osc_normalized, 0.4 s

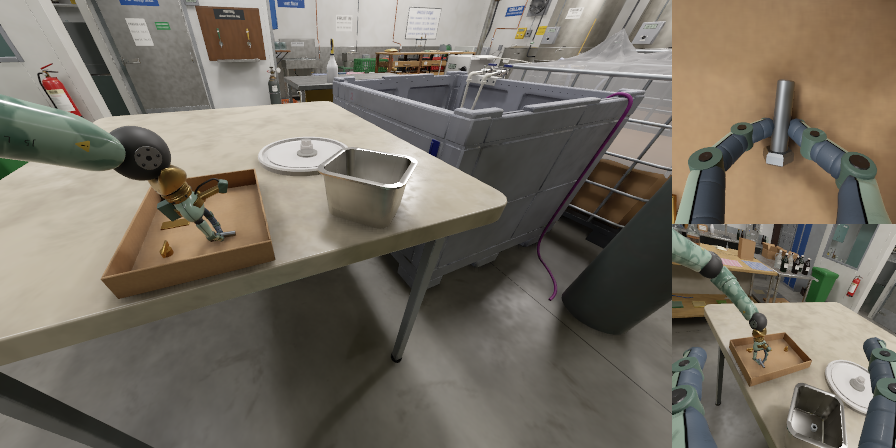R 398 -51 424, -18 98 -9, 93 20 32, 83, tips 0 -50 96, 0 49 97. L 322 371 16, 29 -12 -95, -65 -76 -10, 6, tips 0 7 96, 0 -10 96. Camera 109 38 293, 72 34 -60, 42 -91 0

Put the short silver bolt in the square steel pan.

[0.000, 0.000, 0.000, 0.000, 0.000, 0.000, -1.00, 0.000, 0.000, 0.000, 0.000, 0.000, 0.000, -0.003, 0.003, 0.040, 0.000, 0.000, 0.000, 1.00, 0.000, -0.010, -0.005, 0.000, 0.007, -0.004]
